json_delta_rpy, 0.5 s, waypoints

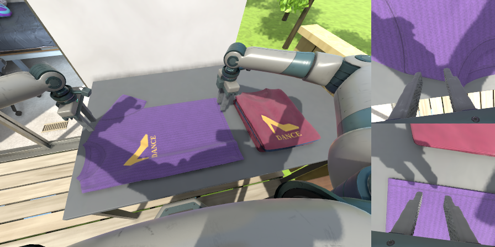R 582 -297 863, 0 0 -100, -100 1 0, 42. L 589 326 863, 0 0 -100, -100 0 0, 42. Base. Head -12 55. Camera 123 -15 1422, 56 -12 -82, -21 -98 0

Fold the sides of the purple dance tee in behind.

{"right": {"position": {"x": -0.5, "y": -0.4, "z": -20.8}, "rotation": {"roll": -0.1, "pitch": -0.1, "yaw": 0.0}}, "left": {"position": {"x": 0.7, "y": 0.2, "z": -20.7}}, "head": {"pan": -0.1, "tilt": -0.1}}
